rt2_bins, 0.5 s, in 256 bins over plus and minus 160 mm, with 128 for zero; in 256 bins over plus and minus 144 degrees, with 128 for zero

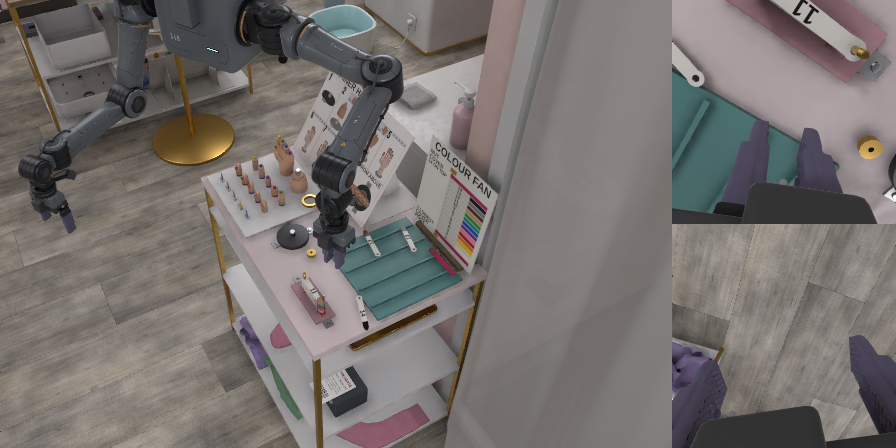R 526 -261 697, 0 0 -100, 0 -100 0, 94. L 365 609 866, 0 0 -100, -13 -99 0, 24. Base. Camera 1297 1164 2097, -60 -36 -71, -51 86 0

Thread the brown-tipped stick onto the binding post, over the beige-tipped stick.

0 128 128 128 128 128 128 0 84 139 122 128 128 87 190 128 128 128
